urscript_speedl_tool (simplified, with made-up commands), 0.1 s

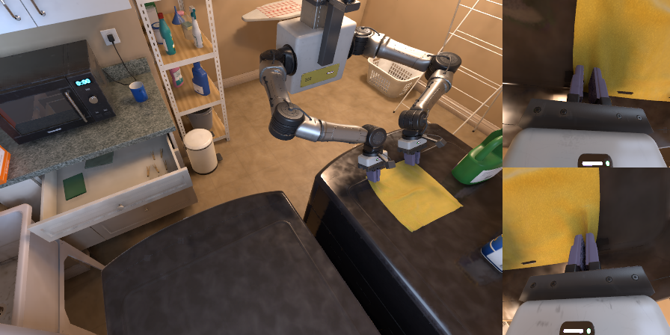R 452 801 576, 20 87 -46, -92 0 -40, 4. L 631 801 656, 21 86 -46, -91 0 -41, 13. Base. Camera 1088, -2 78 62, 100 3 0

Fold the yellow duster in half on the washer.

right: speedl(in_tool([0.000, 0.000, 0.000, 0.00, 0.00, 0.00]), a=5)
right: rq_move(237)
left: speedl(in_tool([0.000, 0.000, 0.000, 0.00, 0.00, 0.00]), a=5)
left: rq_move(236)
set_base([0.000, 0.000, 0.00])
